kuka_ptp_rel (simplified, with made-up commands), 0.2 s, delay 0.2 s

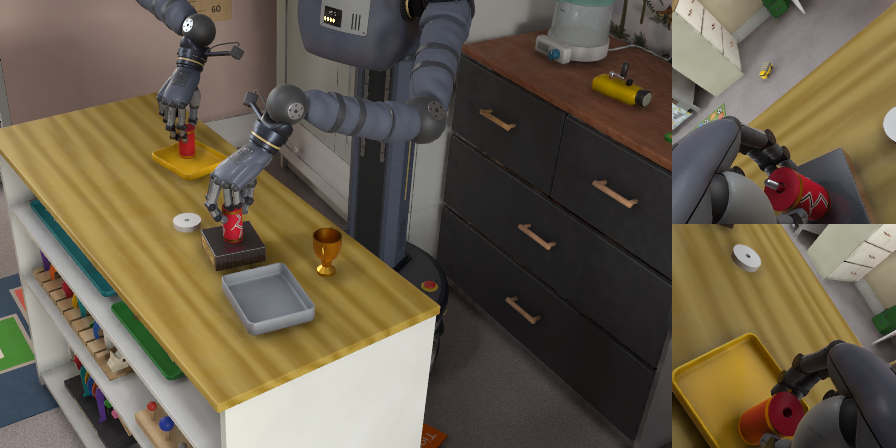R joints 74 64 -91 133 -140 67 -111, 451 -199 63, 0 0 -100, 99 17 0, 30, tips 15 25 124, 24 70 125, 6 69 125, -10 40 65, -21 39 59. L joints 60 19 -43 70 44 -72 7, 700 115 94, 0 0 -100, -91 42 0, 30, tips 15 -25 124, 24 -70 125, 6 -70 125, -10 -40 64, -21 -39 58. Torso joints 625. Camera 1821 978 960, -73 -42 -53, -52 85 4

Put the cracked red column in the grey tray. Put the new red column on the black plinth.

R: PTP_REL {A1 2.40, A2 -6.57, A3 1.69, A4 -4.45, A5 3.58, A6 2.19, A7 -1.30}
R: GRIP(14.3)
R: SET_index({index_x 0.1, index_y -1.1, index_z -0.6})
R: SET_middle({middle_x 0.0, middle_y -1.4, middle_z -0.2})
R: SET_ring({ring_x 0.0, ring_y 0.0, ring_z -1.3})
R: SET_little({little_x 0.5, little_y 0.0, little_z -1.2})
L: PTP_REL {A1 3.36, A2 -0.24, A3 0.94, A4 0.39, A5 1.13, A6 -3.86, A7 0.33}
L: GRIP(14.6)
L: SET_thumb({thumb_x 0.1, thumb_y -1.7, thumb_z -0.8})
L: SET_index({index_x -0.2, index_y 2.5, index_z -1.2})
L: SET_middle({middle_x 0.0, middle_y 2.3, middle_z -0.8})
L: SET_ring({ring_x 0.0, ring_y 0.0, ring_z -0.9})
L: SET_little({little_x -0.2, little_y -0.5, little_z -1.2})
